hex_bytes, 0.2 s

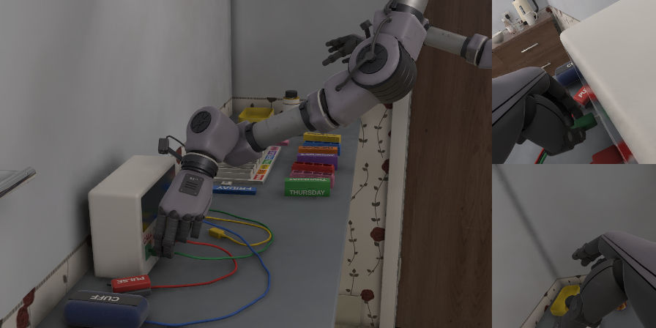R 232 280 1883, -86 42 30, 22 -23 95, 96, tips 15 -12 123, 26 105 124, 5 106 125, -16 106 122, -40 102 103. L -141 488 1050, -22 98 -1, 20 5 98, 9, tips 14 -33 124, 21 -59 125, 5 -54 125, -12 -43 55, -28 -40 51. Base. Camera 541, 0 31 95, 100 1 0

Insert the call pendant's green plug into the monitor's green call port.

80080080080080080000080080080080080080080080080080080080080080080082680A7FF800800800FFF8147B27B37F38357DB8008327DA8008008008008008007FD7FF803
